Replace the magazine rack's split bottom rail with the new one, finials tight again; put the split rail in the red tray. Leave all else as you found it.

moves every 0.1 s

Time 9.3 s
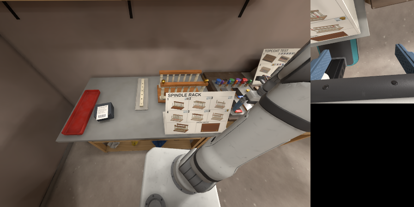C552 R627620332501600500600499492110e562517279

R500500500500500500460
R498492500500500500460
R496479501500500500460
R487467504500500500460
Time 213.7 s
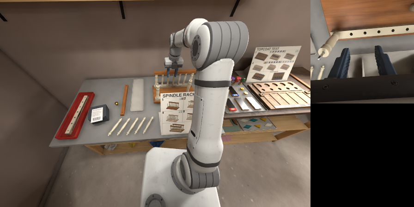C552 R533617404500600500600500507042e537528314

R558511518
R558511518
R558512518
R555515517
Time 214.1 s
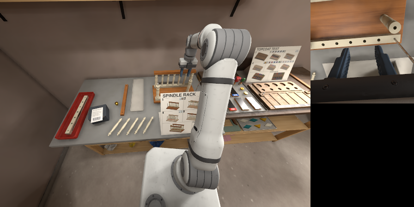C552 R559622412500600500600500507042e547534322

R551518517
R540521514
R523523509501500500500
R509518504
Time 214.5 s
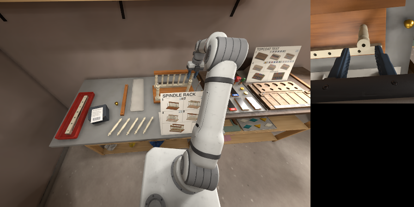C552 R573631417500600500600500507042e555541330

R502508501
hold
hold
hold
hold
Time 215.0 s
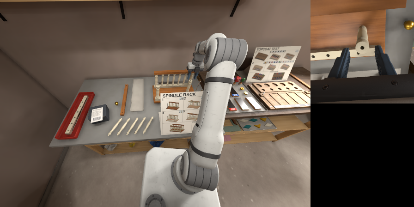C552 R573632417500600501600500507042e555542331

R500514500
R500527500
R500533500
R499529499
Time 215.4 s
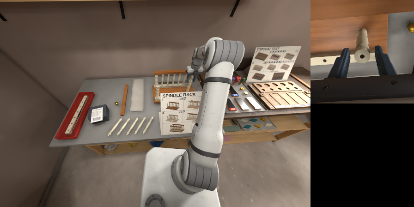C552 R573642417500600500600500507042e556545333

R499519499
R500509500
hold
hold
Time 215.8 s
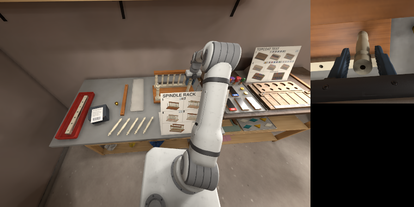C552 R573647417500600500600500507042e556547335

R500499500500500500460
R500500500500500500460
R500500499500500500461
hold
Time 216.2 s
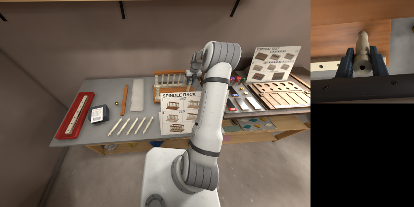C552 R573647417500600500600500507025e556547335

hold
hold
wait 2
R500490500
R500478500
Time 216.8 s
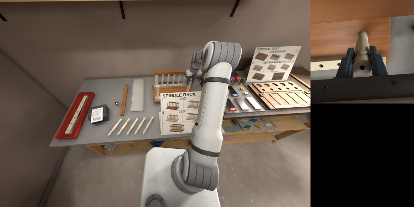C552 R573646417500600500600500507025e556546334

R503464500
R507454500
R510448500
R511446498
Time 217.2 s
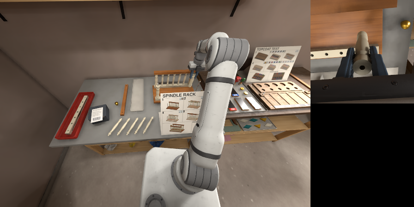C552 R576627417500600501600500507025e556541329

R510445494
R508445489
R507449481
R508456473
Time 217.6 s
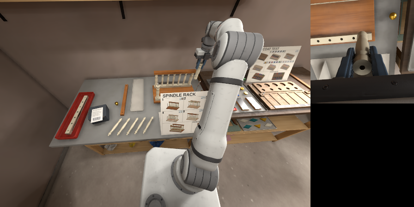C552 R580604412500600501600500507025e556535322

R509471470
R509487471
R506502482
R503509492
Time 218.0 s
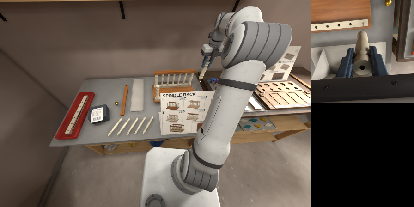C552 R583597401500600501600500507025e556528312

R501509498
hold
hold
hold
